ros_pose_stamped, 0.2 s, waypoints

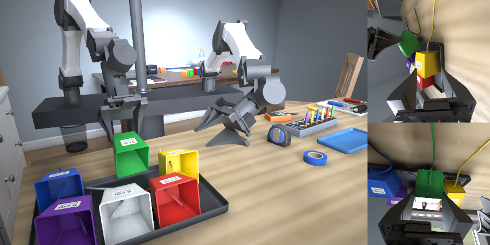R 519 -125 110, 51 9 -86, -17 98 -1, 65. L 560 83 99, 13 -82 -56, -5 55 -83, 59. Camera 1145 -143 364, -90 26 -34, 29 96 -3
right_pose: {position: {x: 0.5190, y: -0.1253, z: 0.1098}, orientation: {x: -0.085, y: 0.960, z: 0.021, w: 0.267}}
right_gripper: {position: 0.0651}
left_pose: {position: {x: 0.5602, y: 0.0828, z: 0.0985}, orientation: {x: -0.053, y: 0.881, z: -0.469, w: 0.046}}
left_gripper: {position: 0.0587}

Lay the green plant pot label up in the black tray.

right_pose: {position: {x: 0.5220, y: -0.1254, z: 0.1066}, orientation: {x: -0.081, y: 0.955, z: 0.022, w: 0.284}}
right_gripper: {position: 0.0609}
left_pose: {position: {x: 0.5847, y: 0.0881, z: 0.0993}, orientation: {x: 0.018, y: 0.874, z: -0.468, w: 0.130}}
left_gripper: {position: 0.0648}
